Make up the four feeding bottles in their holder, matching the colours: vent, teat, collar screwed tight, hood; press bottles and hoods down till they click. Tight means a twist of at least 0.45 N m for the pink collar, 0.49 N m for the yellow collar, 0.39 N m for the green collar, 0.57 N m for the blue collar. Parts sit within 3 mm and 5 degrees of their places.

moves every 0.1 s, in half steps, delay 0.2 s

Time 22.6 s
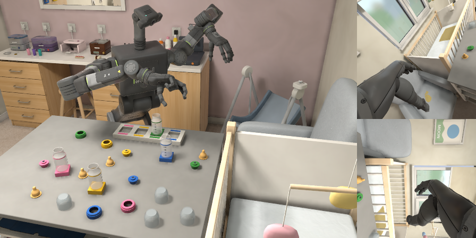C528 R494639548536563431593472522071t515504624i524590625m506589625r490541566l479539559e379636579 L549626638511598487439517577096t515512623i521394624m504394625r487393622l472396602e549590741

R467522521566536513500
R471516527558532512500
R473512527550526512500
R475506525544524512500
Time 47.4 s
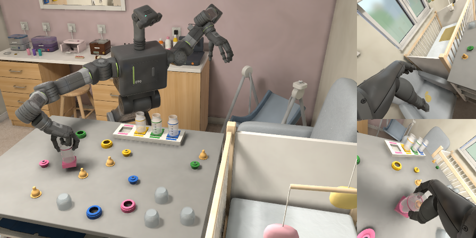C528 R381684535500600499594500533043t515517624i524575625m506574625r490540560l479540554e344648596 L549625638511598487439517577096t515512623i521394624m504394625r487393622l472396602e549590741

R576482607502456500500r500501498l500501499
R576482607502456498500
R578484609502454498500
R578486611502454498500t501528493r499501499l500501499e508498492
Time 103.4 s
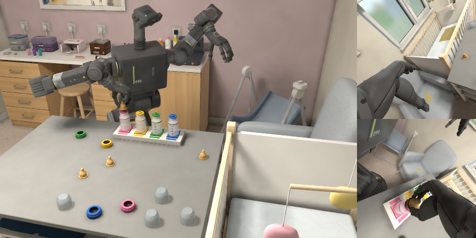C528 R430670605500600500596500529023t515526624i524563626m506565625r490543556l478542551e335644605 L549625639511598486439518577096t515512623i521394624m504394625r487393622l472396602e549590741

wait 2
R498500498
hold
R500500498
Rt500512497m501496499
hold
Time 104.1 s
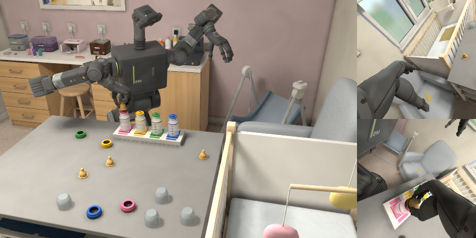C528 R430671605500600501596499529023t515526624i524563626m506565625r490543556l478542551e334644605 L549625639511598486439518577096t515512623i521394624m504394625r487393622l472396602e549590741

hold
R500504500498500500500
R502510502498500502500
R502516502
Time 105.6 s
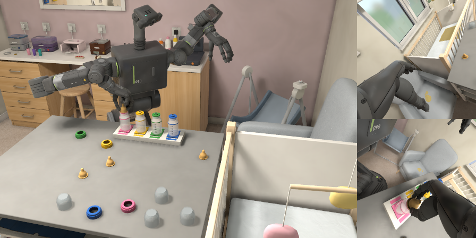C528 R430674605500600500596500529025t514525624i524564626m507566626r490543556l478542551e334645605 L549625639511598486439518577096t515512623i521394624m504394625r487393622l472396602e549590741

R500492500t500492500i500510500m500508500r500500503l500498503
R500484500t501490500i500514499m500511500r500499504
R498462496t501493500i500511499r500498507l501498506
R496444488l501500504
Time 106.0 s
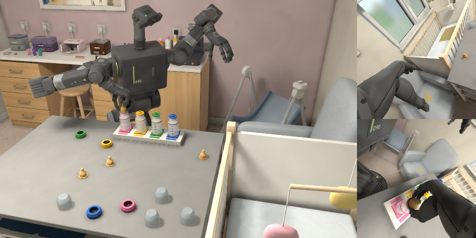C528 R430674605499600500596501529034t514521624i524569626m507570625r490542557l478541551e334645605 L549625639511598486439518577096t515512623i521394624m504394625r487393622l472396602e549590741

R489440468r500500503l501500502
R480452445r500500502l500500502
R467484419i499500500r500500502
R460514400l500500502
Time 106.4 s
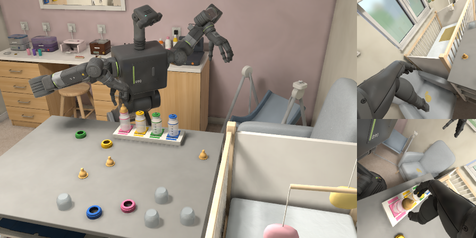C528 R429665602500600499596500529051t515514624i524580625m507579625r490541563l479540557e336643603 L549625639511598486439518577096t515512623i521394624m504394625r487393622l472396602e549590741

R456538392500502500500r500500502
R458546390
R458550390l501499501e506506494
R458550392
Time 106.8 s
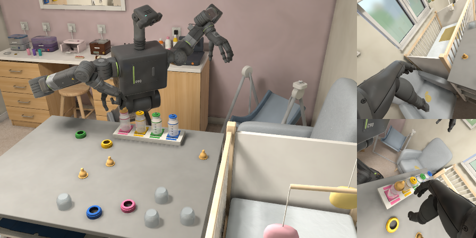C528 R422666583500600500596500529051t515514624i523580625m507579625r490541565l478540559e335645604 L549625639511598486439518577096t515512623i521394624m504394625r487393622l472396602e549590741

R458550392
R458552390498502502500
R460548392
R458548390
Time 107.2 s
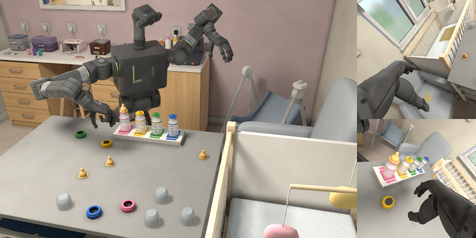C528 R413676561500600500596500528051t515514624i523580625m507579625r490541566l479539560e337647602 L549625639511598486439518577096t515512623i521394624m504394625r487393622l472396602e549589741

R458548392
R460548392498502500500
R466542403e570504453
R469536415
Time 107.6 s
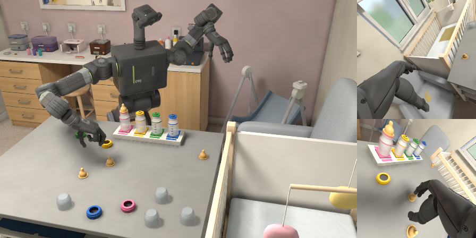C528 R404687538500600500596500528051t515514624i523580625m507579625r490541566l479539560e347651594 L549625638511598486439518577096t515512623i521394624m504394625r487393622l472396602e549589741

R478522443
R489510466
R497502486
hold
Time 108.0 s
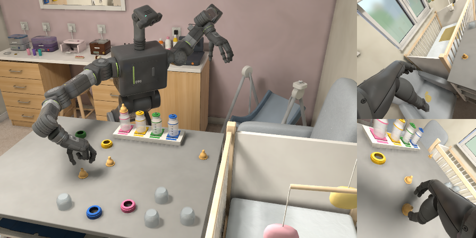C528 R397695521500600500596499527051t515514624i523580625m507579625r490541566l479539560e361652586 L549626638511598487439518577096t515512623i521394624m504394625r487393622l472396602e549590741

hold
hold
hold
hold
R500496502
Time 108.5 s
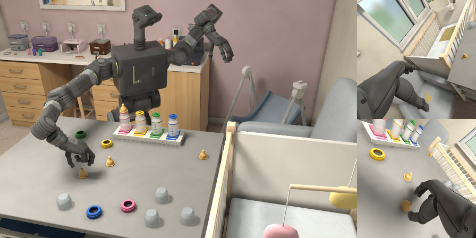C528 R397696519500600500596500527051t515514624i523580625m507579625r490541566l479539560e364651584 L549626638511598487439517577096t515512623i521394624m504394625r487393622l472396602e549590741

R500494504
hold
hold
hold
R500510502t500505500i500495500m499495500
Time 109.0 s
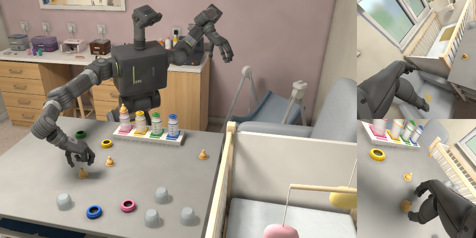C528 R397695520500600499596500527051t515514624i523580625m507579625r490541566l479539560e363651585 L549625638511598487439517577096t515512623i521394624m504394625r487393622l472396602e549590741

R500526502502500500500
R500540502t500505500m500495500
R500546502t500504500i500496500m500495500
R500540502t500504500i500496500m500495500
R500530502t500504500i500496500m500495500
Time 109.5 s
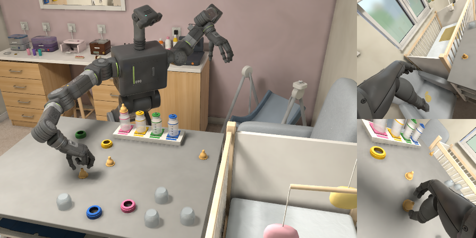C528 R397700520500600501596500527042t515518624i523575625m506575625r490541566l479539560e364653584 L549625638511598487439517577096t515512623i521394624m504394625r487393622l472396602e549590741

R502514502t500504500i500496500m500495500
R500506502t500504500i500496500m500495500
Rt500504500i500496500m500495500
Rt500504500i500496500m500495500
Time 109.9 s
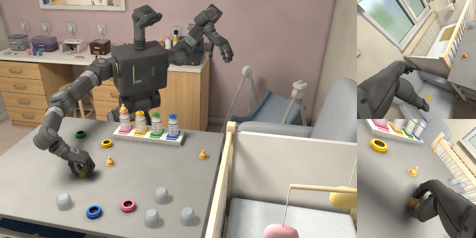C528 R397707520500600501596500527031t515523624i523570625m506568625r490541566l479539560e365656584 L549625638511598487439517577096t515512623i521394624m504394625r487393622l472396602e549590741

Rt500499500i500496500m501500500
R502496502i500496501m500501500
R502492502i500496500
R504484506t500507499i500500499m500496499r500500499
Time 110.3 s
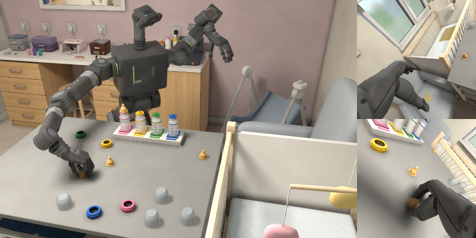C528 R397707520500600500596500527026t515525625i523566625m506565626r490541566l479539560e365656584 L549625638511598487439517577096t515512623i521394624m504394625r487393622l472396602e549590741

R511468518t501512498i500499499m500494498r500500497l500500498
R522452539t501508499i500500499m500496499l500500497
R541442566i500498500r500500497e431484535
R556438588t500507498i499497499m500495498r500500497l501500497
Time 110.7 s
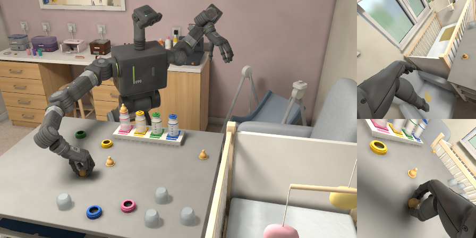C528 R398705521500600500596500527024t515525624i524565625m507564625r490541565l479539559e363656585 L549626638511598487439517577096t515512623i521394624m504394625r487393622l472396602e549590741

R568440603t500509498i499496499r500500497
R574442611t500510498m499494498r500500497l501501498
R575444613t500511498i500496499r500500497l500501498
R575444613t501512497i500495499l500500498
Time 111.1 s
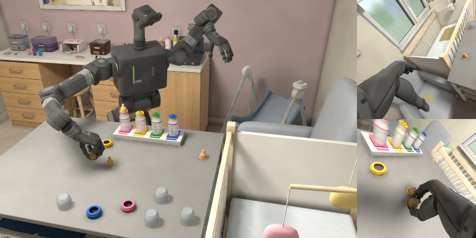C528 R408693537499600500596501527024t515526624i523565625m507564625r490540561l479539555e349653593 L549625638511598487439517577096t515512623i521394624m504394625r487393622l472396602e549589741

R574444609m500494498r500501497l500500498
R574444609l500501498e492482504
R574444609
R576444611500502500500
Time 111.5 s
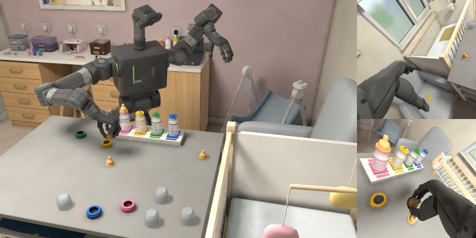C528 R423682559499600500596501527023t516527624i524565625m506565626r490540558l479539553e343650597 L549625638511598487439517577096t515512623i521394624m504394625r487393622l472396602e549589741

R574450609t500510497r499501499l500501499
R572458609
R564478597502500498500
R555494582e537492475
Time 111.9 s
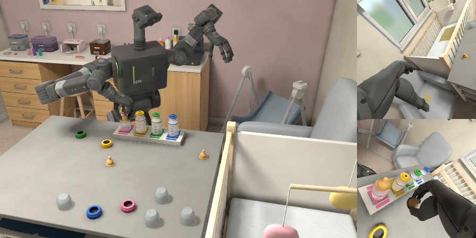C528 R438671582499600499597501526023t516527624i524565625m506564626r490541557l479541551e346647594 L549625639511598487439518577096t515512623i521394624m504394625r487393622l472396602e549590741

R538506556
R521508533
R509508514
R502502504
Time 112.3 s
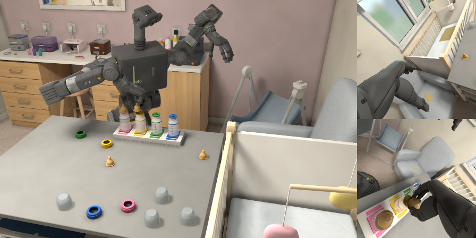C528 R449669598500600500597501526023t515526624i524565625m506564626r490542556l478541551e354646589 L549625639511598487439518577096t515512623i521394624m504394625r487393622l472396602e549590741

hold
hold
hold
hold
hold
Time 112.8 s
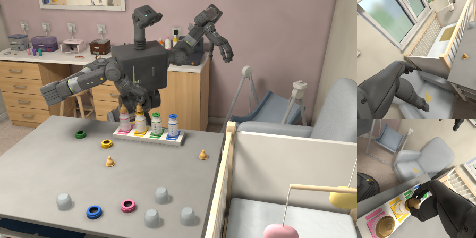C528 R450670600500600500597500526023t515526624i524565625m506564626r490542556l478541551e354646589 L549626639511598486439517577096t515512623i521394624m504394625r487393622l472396602e549590741

R498502498
hold
hold
R500498500
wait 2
R500504502
R500510502
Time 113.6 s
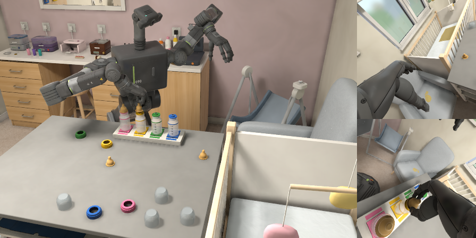C528 R450671600500600500597500526023t515526624i524565625m506564626r490542556l478541551e354646589 L549625639511598486439517577096t515512623i521394624m504394625r487393622l472396602e549590741

R500514502
R500514502
R500512500
R498508500
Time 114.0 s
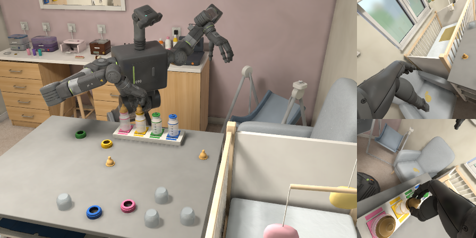C528 R450673600500600500597500526023t515526624i524565625m506564626r490542556l478541551e354647589 L549625639511598486439517577096t515512623i521394624m504394625r487393622l472396602e549590741

hold
hold
hold
Rt500505499i499497499m500497499
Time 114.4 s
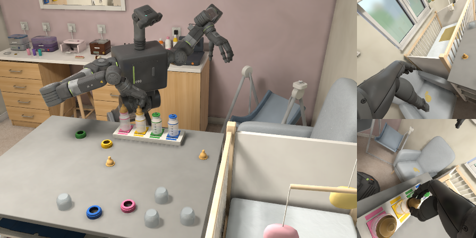C528 R450674600500600500597500526024t515526624i524564625m506564625r490542556l478541551e354648589 L549626639511598486439517577096t515512623i521394624m504394625r487393622l472396602e549590741

R500498500t500501500i500500501m500499500
Rt500499500i500501500m500501500
Rt500499500i500502500m500502500
Rt500498500i500503500m500503500
Rt500498500i500503500m500503500
R500492500t500492500i500509500m500510500r500499504l500500502
R500486498t500490500i500511500m500512500l500499503
R501474486t500493500r501497504l501498506
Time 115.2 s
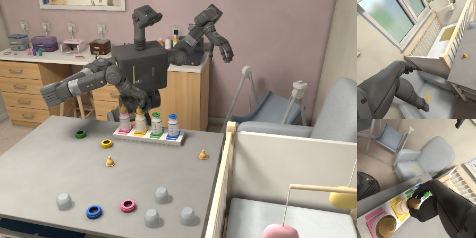C528 R450674600500600500597500526029t515523624i524568626m506567625r490542556l478541551e354648589 L549626639511598487439517577096t515512623i521394624m504394625r487393622l472396602e549590741

R503468470i500505500r500499505
R506474440500502500500l500500503
R507492414r500501503l500500502
R500520396500502500500r500500502l500500502
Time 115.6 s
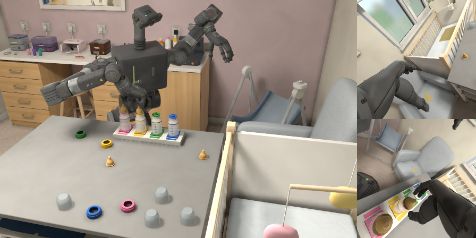C528 R451670597500600500597500526049t515515624i524578626m506579626r490539562l479539556e355647588 L549625639511598486439518577096t515512623i521394624m504394625r487393622l472396602e549590741

R490538390500502500500r500500502e504514498
R476550389498504500500
R464550392
R448552398498504500500
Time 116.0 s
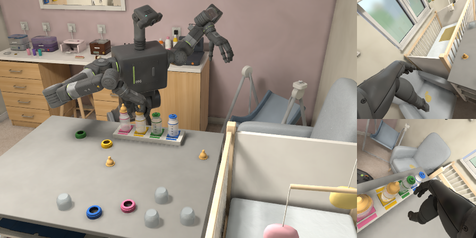C528 R451673577500600501597500525050t515514624i524579626m506579626r490540565l478540559e358649587 L549626638511598487439517577096t515512623i521394624m504394625r487393622l472396602e549590741

R438552403
R427550413
R419548423498502500500
R418546437e479504513
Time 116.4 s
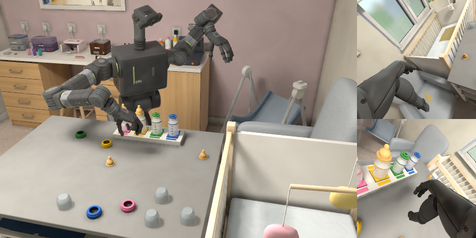C528 R442684556500600500597500522050t515514624i524579626m506579626r490540566l478540559e356653588 L549625638511598486439518577096t515512623i521394624m504394625r487393622l472396602e549590741

R426540451500502502500
R445526468
R469514485
R488504496498500500500
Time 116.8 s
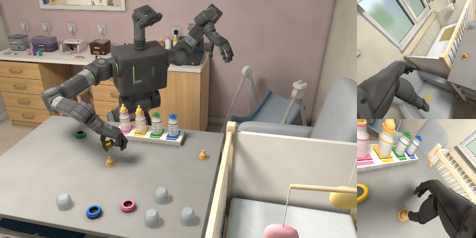C528 R426693542500600500598500521050t515514624i524579626m506579626r490540566l478540559e353654591 L549625638511598486439518577096t515512623i521394624m504394625r487393622l472396602e549590741

hold
hold
hold
hold
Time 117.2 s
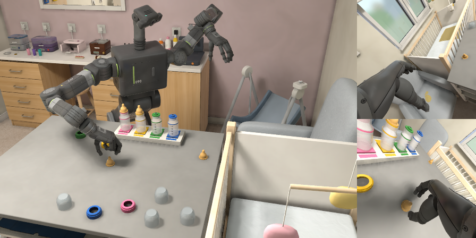C528 R421696540500600500598500521050t515514624i524579626m506579626r490540566l478540559e352655591 L549626638511598487439517577096t515512623i521394624m504394625r487393622l472396602e549590741

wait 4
R502510502t500505500i500495500m500495500
R502524502
R500540502t500505500i500494500m500495500
R500546502t500504500i500494500m500495500
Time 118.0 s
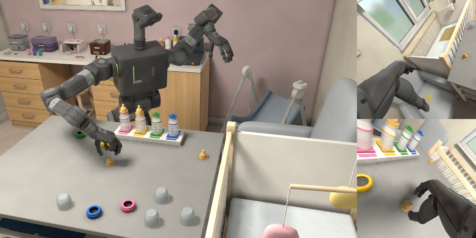C528 R422697540500600500598500521045t515517624i524577626m506577626r490540566l478540559e352655591 L549625638511598487439517577096t515512623i521394624m504394625r487393622l472396602e549590741

R500540502t500504500i500494500m500495500
R500530502i500494500m500495500
R500516502t500504500i500494500m500495500
Rt500504500i500494500m500495500
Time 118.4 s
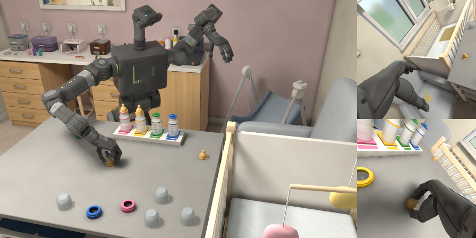C528 R422706540500600500598500521033t515522624i524569626m506570626r490540566l478540559e352658592 L549626638511598487439517577096t515512623i521394624m504394625r487393622l472396602e549590741

R500498502500500500500t500504500i500494500m500495500
Rt500499500m500494500
R500498500t500501500i500498500m500499500
Rt500506499i499497499m500499499
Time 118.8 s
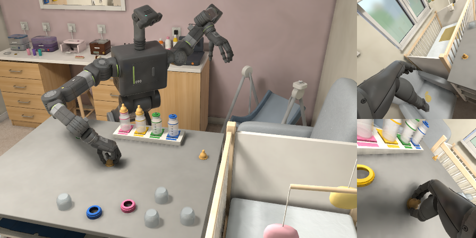C528 R422707540500600500598500521025t515524625i524563626m506565626r490540566l478540559e352659592 L549625638511598487439517577096t515512623i521394624m504394625r487393622l472396602e549590741

R502494502t501512497i499496498m500498498r500500497l501500498
R506486508t501514497i499494498m500495498
R517470521r500500497l501500497
R531456535i499493498m500494498r500500497
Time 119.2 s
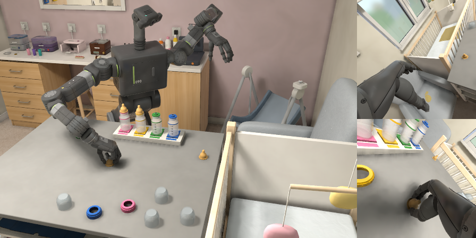C528 R422707540500600500598500521024t515525624i524563626m506564625r490540564l479540558e352659592 L549626638511598487439517577096t515512623i521394624m504394625r487393622l472396602e549590741

R548442556l500500498e492478502
R561434573r500500497l500500498
R571430581
R575432585r500501497l500501498
